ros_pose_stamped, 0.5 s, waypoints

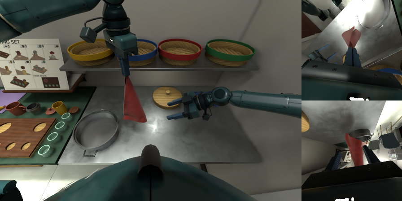R 438 -91 207, 13 82 -56, -99 14 -4, 68. L 450 86 403, 0 0 -100, 77 63 0, 2. Base. Head 0 46. Camera 110 0 611, 70 0 -72, 0 -100 0
right_pose: {position: {x: 0.4378, y: -0.0908, z: 0.2065}, orientation: {x: -0.586, y: 0.660, z: 0.297, w: 0.365}}
right_gripper: {position: 0.0683}
left_pose: {position: {x: 0.4501, y: 0.0865, z: 0.4026}, orientation: {x: -0.429, y: -0.903, z: 0.000, w: 0.001}}
left_gripper: {position: 0.0015}
base: {forward: 0.0000, left: 0.0000, turn_left: 0.000}
head: {pan: -0.001, tilt: 0.800}

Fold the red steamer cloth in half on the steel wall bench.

right_pose: {position: {x: 0.4328, y: -0.0856, z: 0.2059}, orientation: {x: -0.556, y: 0.666, z: 0.298, w: 0.399}}
left_pose: {position: {x: 0.4524, y: 0.0864, z: 0.4038}, orientation: {x: -0.254, y: -0.967, z: 0.000, w: 0.000}}
left_gripper: {position: 0.0014}
base: {forward: -0.0002, left: 0.0001, turn_left: 0.000}
head: {pan: 0.002, tilt: 0.798}
